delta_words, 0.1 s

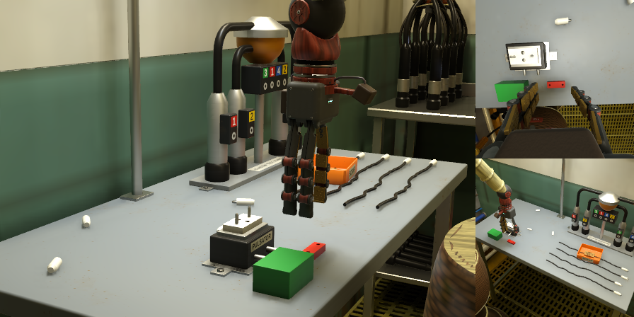R 113 285 1016, -1 100 -1, 48 1 88, 75. Base. Camera 1259, 0 22 98, 100 -1 0

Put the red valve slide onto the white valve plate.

R right 5 down 33 away 1 tipright 1 B500500500
